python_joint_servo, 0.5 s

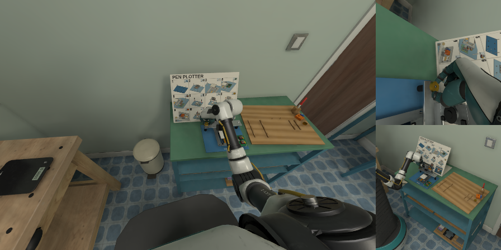R joints 22 15 101 34 -84 -47, 541 -266 78, 20 -16 -97, 65 76 1, 7, tips 12 32 124, 16 64 126, 6 45 74, -10 41 66, -21 40 60. Torso joints 358. Base. Head -15 48. Camera 83 -24 655, 62 -17 -76, -26 -97 1
arm.servo_j([0.380, 0.270, 1.757, 0.597, -1.470, -0.826])
arm.gripper.move(0.007)
arm.move_thumb(0.012, 0.032, 0.124)
arm.move_index(0.016, 0.064, 0.126)
arm.move_middle(0.006, 0.045, 0.074)
arm.move_ring(-0.010, 0.041, 0.066)
arm.move_little(-0.021, 0.040, 0.060)
torso.move(0.358)
base.move(0.000, 0.000, 0.000)
head.move(-0.260, 0.837)

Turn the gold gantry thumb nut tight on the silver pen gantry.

arm.servo_j([0.380, 0.270, 1.758, 0.597, -1.472, -0.825])
arm.gripper.move(0.017)
arm.move_thumb(0.010, 0.026, 0.125)
arm.move_index(0.020, 0.069, 0.126)
arm.move_little(-0.021, 0.040, 0.061)
